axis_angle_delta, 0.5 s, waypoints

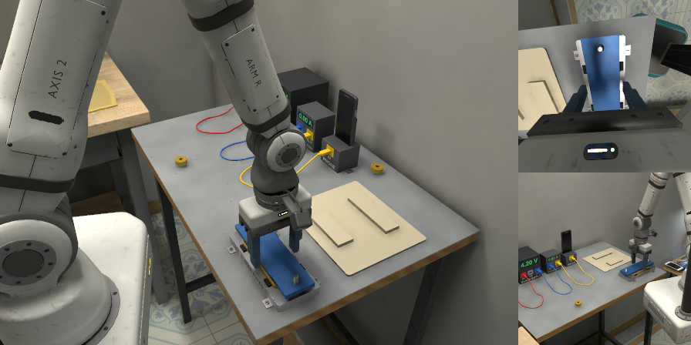R 388 106 45, 0 0 -100, -95 -32 0, 67. Camera 288 -419 598, 11 81 -58, 99 -15 -2

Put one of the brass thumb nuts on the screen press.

position: -3.4 7.5 5.4; rotation: 0.00 -0.01 1.00 11.2
